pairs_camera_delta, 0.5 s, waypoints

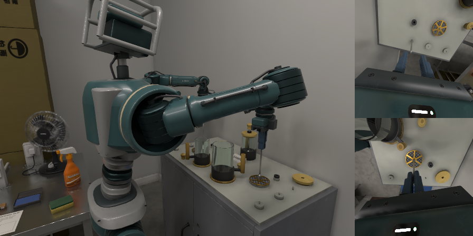R 338 111 833, 2 97 23, 72 -18 67, 5. L 157 -15 1278, 3 97 23, -86 14 -48, 32. Base. Camera 487, -2 -97 -23

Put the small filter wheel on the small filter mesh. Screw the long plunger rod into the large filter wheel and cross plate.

R: position x=+0 y=+3 z=+0 rotation rx=+0.9 ry=+62.2 rz=+15.1 grip=-4 | L: position x=+4 y=+14 z=+12 rotation rx=+0.1 ry=-1.6 rz=-0.4 grip=-2 | base forward=+0 left=+0 turn_left=+0.0
